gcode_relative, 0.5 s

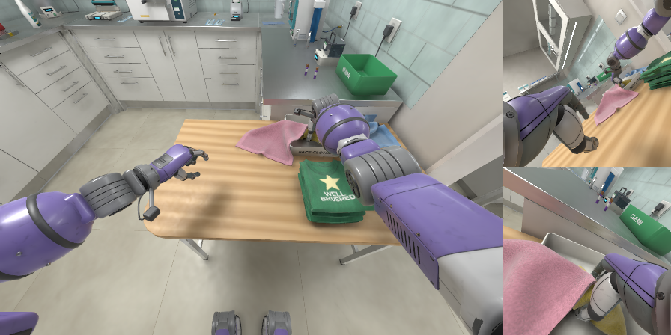R 729 -257 821, 0 0 -100, 91 -40 0, 27, tips 16 18 124, 16 75 125, 6 44 64, -10 42 57. L 477 152 917, 47 -33 -82, -67 47 -58, 24, tips 15 -19 124, 15 -74 126, 6 -44 74, -10 -40 66. Base. Head 0 52. Camera 161 0 1309, 62 0 -78, 0 -100 0

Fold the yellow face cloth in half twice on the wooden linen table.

T1 G91 G1 X0.0 Y0.0 Z0.0 A0.0 B0.0 C0.0 S40.7
T1 M100 (thumb) -0.3 -12.7 0.3
T1 M100 (index) 0.1 12.0 0.1
T1 M100 (middle) 0.0 -0.5 12.8
T1 M100 (ring) 0.0 -1.5 9.6
T2 G91 G1 X0.0 Y0.0 Z0.0 A0.0 B0.0 C0.0 S24.3
